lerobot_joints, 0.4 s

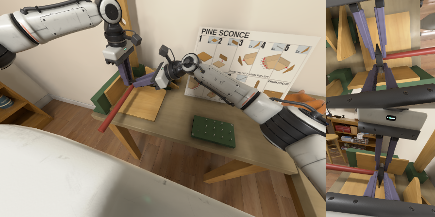R joints 73 -3 -76 62 -72 45 -47, 486 275 87, -6 87 -48, 100 7 0, 21. L joints 101 56 -93 95 95 -96 -49, 483 324 86, 1 4 -100, -100 -5 -1, 20. Torso joints 294. Base. Head 20 52. Camera 141 21 416, 58 21 -79, 34 -94 0
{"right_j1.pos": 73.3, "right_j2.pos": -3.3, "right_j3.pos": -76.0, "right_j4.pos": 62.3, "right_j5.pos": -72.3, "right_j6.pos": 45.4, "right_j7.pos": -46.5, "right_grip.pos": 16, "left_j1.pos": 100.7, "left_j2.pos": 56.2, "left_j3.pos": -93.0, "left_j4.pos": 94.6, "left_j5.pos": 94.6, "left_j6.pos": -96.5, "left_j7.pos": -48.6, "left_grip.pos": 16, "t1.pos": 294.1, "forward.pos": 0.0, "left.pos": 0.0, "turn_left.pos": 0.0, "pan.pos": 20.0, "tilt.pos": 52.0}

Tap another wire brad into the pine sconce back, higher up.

{"right_j1.pos": 72.7, "right_j2.pos": -6.1, "right_j3.pos": -75.9, "right_j4.pos": 60.5, "right_j5.pos": -72.0, "right_j6.pos": 43.7, "right_j7.pos": -46.9, "right_grip.pos": 0, "left_j1.pos": 100.6, "left_j2.pos": 56.8, "left_j3.pos": -92.9, "left_j4.pos": 94.5, "left_j5.pos": 94.8, "left_j6.pos": -96.4, "left_j7.pos": -49.1, "left_grip.pos": 0, "t1.pos": 294.2, "forward.pos": 0.0, "left.pos": -0.2, "turn_left.pos": 0.0, "pan.pos": 19.9, "tilt.pos": 52.0}
